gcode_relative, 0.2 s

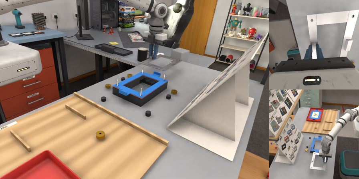R 495 610 76, -1 0 -100, 100 -9 -1, 13. Base. Camera 881 -238 369, -44 77 -47, 85 52 6

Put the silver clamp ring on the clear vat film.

G91 G1 X0.5 Y-15.4 Z22.4 A0.1 B-0.2 C0.0 S6.7
